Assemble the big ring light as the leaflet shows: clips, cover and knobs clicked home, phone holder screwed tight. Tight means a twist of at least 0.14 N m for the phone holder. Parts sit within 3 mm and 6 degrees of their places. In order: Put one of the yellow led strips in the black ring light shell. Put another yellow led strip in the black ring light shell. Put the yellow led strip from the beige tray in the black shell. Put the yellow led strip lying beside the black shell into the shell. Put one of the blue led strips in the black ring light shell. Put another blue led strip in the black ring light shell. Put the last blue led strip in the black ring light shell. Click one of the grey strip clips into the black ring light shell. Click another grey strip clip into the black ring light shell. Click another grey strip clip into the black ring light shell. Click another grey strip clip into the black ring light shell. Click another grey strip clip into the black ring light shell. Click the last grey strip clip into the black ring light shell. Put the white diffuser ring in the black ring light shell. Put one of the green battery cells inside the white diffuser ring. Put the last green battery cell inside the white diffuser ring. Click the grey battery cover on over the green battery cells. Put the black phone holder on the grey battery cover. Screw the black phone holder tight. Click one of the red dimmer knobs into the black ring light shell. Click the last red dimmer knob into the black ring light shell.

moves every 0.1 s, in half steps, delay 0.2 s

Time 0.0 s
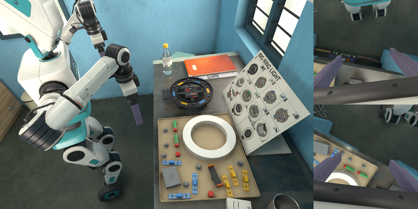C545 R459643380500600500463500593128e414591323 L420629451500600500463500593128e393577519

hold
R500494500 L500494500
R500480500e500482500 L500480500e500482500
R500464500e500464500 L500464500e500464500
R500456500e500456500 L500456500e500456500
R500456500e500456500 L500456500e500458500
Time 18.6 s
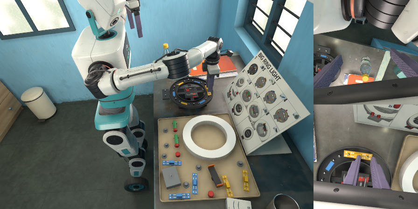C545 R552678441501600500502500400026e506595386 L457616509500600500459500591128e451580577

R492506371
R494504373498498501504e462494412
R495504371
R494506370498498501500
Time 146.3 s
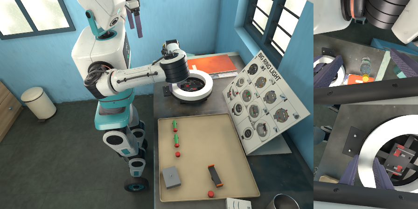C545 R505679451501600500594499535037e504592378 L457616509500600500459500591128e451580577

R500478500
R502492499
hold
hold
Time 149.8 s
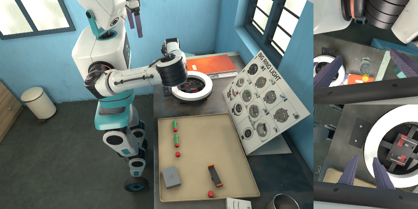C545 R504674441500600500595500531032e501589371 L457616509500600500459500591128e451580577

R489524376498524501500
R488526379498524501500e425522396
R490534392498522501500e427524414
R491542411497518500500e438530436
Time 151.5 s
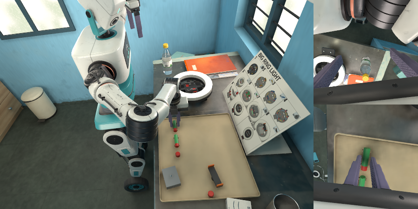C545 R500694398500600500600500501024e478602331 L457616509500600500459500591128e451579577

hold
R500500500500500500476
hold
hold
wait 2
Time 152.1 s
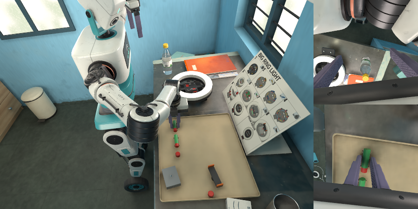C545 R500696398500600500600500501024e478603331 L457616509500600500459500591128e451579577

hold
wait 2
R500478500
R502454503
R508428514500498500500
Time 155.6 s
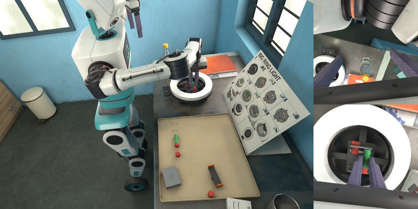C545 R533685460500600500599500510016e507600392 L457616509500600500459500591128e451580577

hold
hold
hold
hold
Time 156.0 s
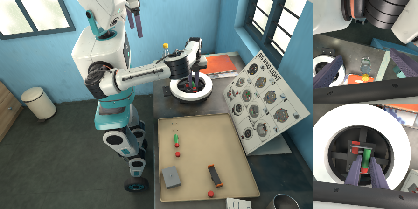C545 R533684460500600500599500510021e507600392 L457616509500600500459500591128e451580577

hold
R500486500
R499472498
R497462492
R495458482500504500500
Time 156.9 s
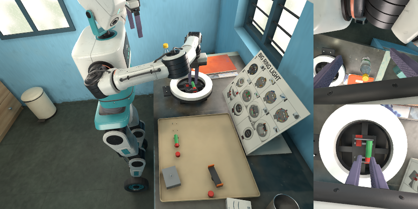C545 R530675454500600500600500496021e506594386 L457616509500600500459500591128e451580577

R475500437500570503500
R477502436500570503500
R476504434498568501500
R474502435500568500500
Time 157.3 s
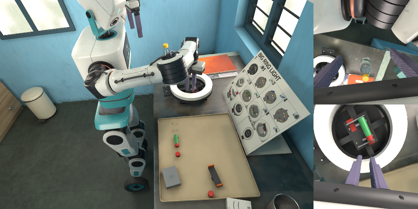C545 R525674440500600500585500447021e502589373 L457616509500600500459500591128e451580577

R474502435500568500500
R477502436498568501505e468484447
R477502436498570501500
R474502435498570501500
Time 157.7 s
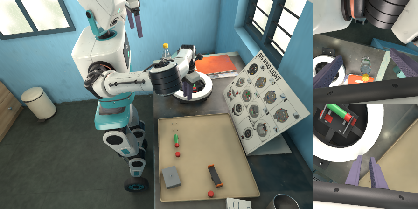C545 R520675426501600500547500412021e496586359 L457616509500600500459500591128e451580577

R474504435498568501500
R477504436500568503497
R477502436501568502500
R476502434500568500500
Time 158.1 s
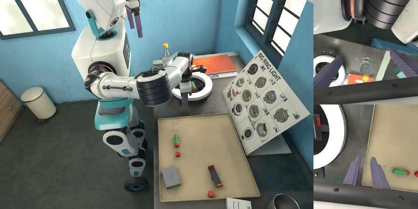C545 R514675412500600500496500400026e488585347 L457616509500600500459500591128e451580577

R474502435498568501500e450520447
R474502435498570501500e447524449
R477504436498570501500e444534449
R475506437498568501500e444546451
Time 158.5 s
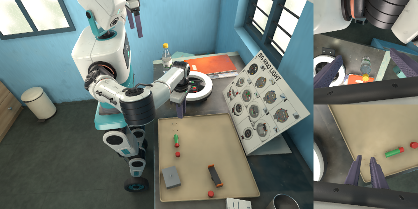C545 R509676397500600501446501416023e477588334 L457616509500600500459500591128e451580577

R475514437498568501500e444544459
R476520438498568501500e443546464
R479534446498568501500
R485546457498564501500
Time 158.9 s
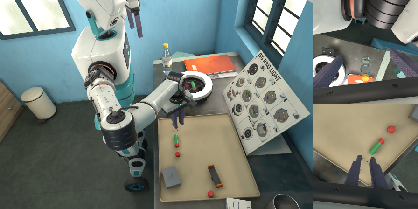C545 R504678383500600501411500455023e463597323 L457616509500600500459500591128e451580577

R490548472498548501500
R496542488500528500500
R498524497500512500500
hold
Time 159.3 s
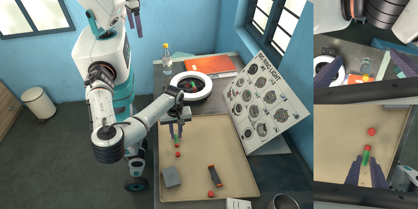C545 R501687375500600500400500495023e455605318 L457616509500600500459500591128e451580577

hold
hold
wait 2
R500514500500502500500
R500528500
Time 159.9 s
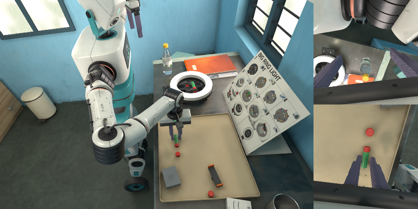C545 R500689375500600500400500498023e455605318 L457616509500600500459500591128e451580577

R502530499
R500526500e502512499
R500514500
hold
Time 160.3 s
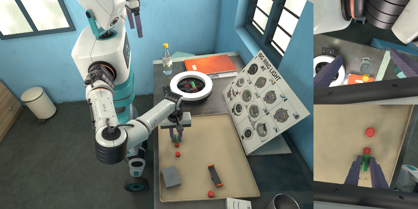C545 R501694375499600500400499498023e456606318 L457616509500600500459500591128e451580577

hold
R500500500500500500477
hold
hold
hold
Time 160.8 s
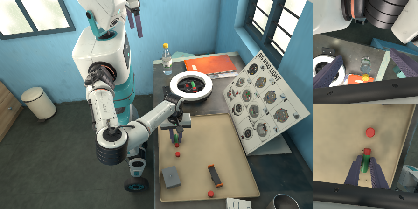C545 R501696375500600500400500498023e456607318 L457616509500600500459500591128e451580577

hold
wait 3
R501478502
R503456508500496500500
R506448523499472498500
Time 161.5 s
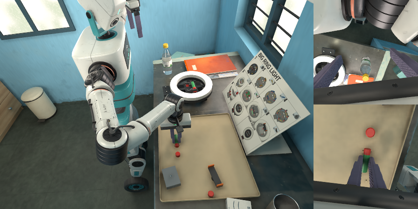C545 R501696375500600500400500498016e456607318 L457616509500600500459500591128e451580577

R510452539500448500500
R517460552500436500500
R520470559500432500500
R519478565500430500500
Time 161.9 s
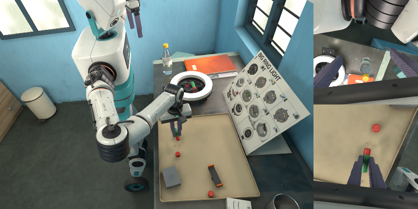C545 R502685380500600500402500478016e459604320 L457616509500600500459500591128e451580577

R517484566500432500500e563474541
R519486565502432499500e557474543
R520484567503432500500e555478547
R520484567502432499500e552482549
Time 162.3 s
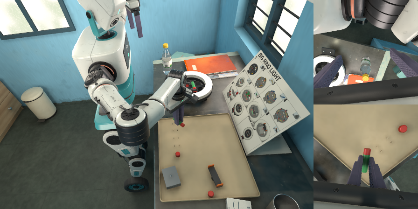C545 R506680394500600499427499432016e473599328 L457616509500600500459500591128e451580577

R519484565500432500500
R519484565500432500500
R519486565502432499500
R519486565502432499500
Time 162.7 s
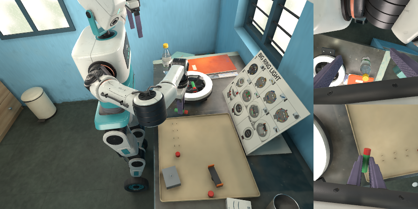C545 R510677408500600499471499404016e485594339 L457616509500600500459500591128e451580577

R520484567502432499500
R520484567500432500500e534492559
R519484565500430500500e530490560
R519484565502430499500
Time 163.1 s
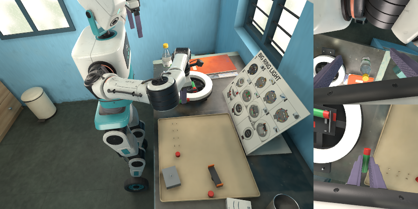C545 R514673423500600500523500403016e494593352 L457616509500600500459500591128e451580577

R519486565503432500500
R520486564500432500500
R522486566500432500500
R520490567502432499500
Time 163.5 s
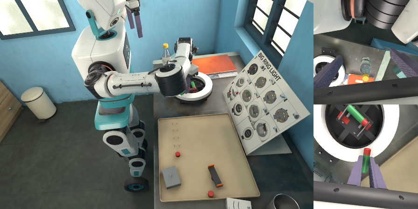C545 R518670437500600500569500427016e501592365 L457616509500600500459500591128e451580577

R519500565502432499500
R517518559502430499500
R516534550502434499500
R510542532502452499500
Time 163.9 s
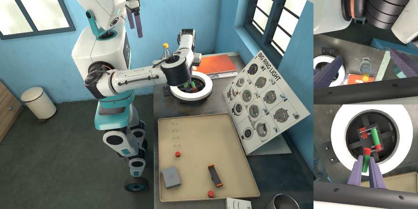C545 R523668452499600499596500471016e505594379 L457616509500600500459500591128e451580577

R505540514502472499500
R501524504502486499500
hold
hold
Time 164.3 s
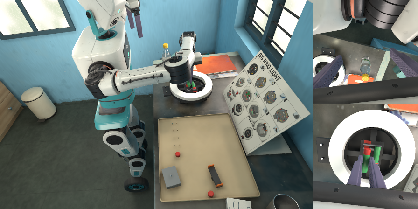C545 R525677459500600500600500508016e507600387 L457616509500600500459500591128e451580577

hold
R500510500
R501520502500502500500
R501522502
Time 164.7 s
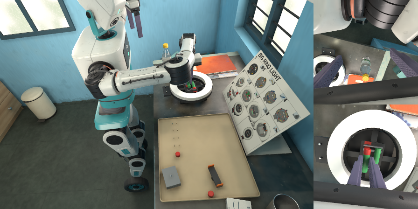C545 R525678459500600500599500510016e507601387 L457616509500600500459500591128e451580577

R500520500
R500520500
R500518500
R500510500
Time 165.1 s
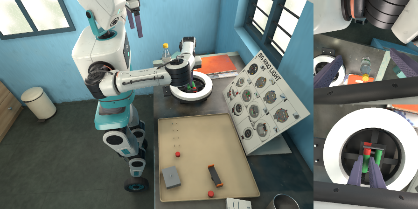C545 R525683460500600500600500510016e507603387 L457616509500600500459500591128e451580577

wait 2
R500500500500500500515
R500498500500500500505
hold
R500498500
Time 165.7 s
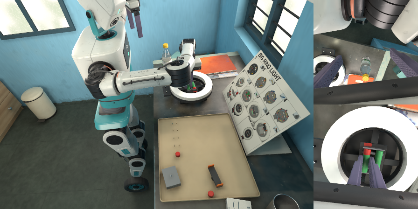C545 R525684460500600500600500510016e507604388 L457616509500600500459500591128e451580577

hold
hold
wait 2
R500486500
R499472498e498480501
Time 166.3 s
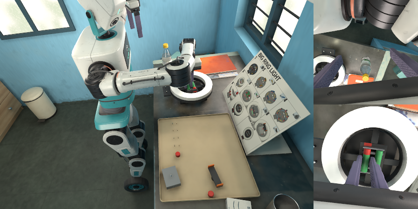C545 R525684460500600500600500510021e507604387 L457616509500600500459500591128e451580577

R499462491e496472491
R494458477500502500506
R484468443500516500500
R475482405498530501514
